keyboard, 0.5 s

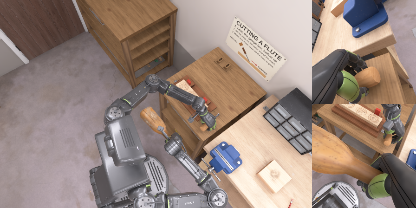R 35 1240 337, -43 90 1, 69 32 65, 0, tips 13 48 119, 21 43 122, 5 35 117, -11 44 118, -27 46 108. L 288 1394 477, -3 100 2, -80 -3 60, 30, tips 4 -24 123, 23 -68 125, 4 -71 125, -13 -71 122, -28 -67 109. Base. Camera 2278, -2 91 42, 100 2 0

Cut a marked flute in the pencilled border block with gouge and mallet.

L> f11 w1 x16
